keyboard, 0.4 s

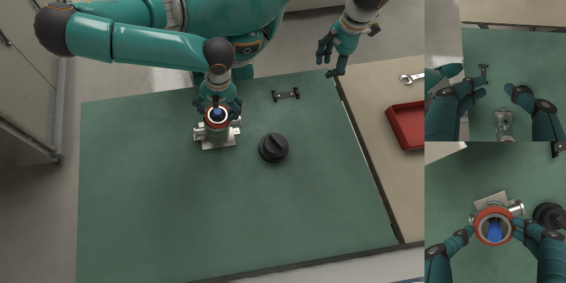R 10 685 379, 1 100 0, 99 -1 -13, 63, tips 0 -45 146, 12 35 146, -12 37 146. L 308 619 485, -1 100 0, 15 0 -99, 30, tips 0 24 145, 12 -23 146, -12 -23 147. Base. Camera 833, -1 92 39, 100 1 0

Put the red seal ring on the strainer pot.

R> z24 thumb 0 -3 0 index 0 7 0 middle 0 8 -1
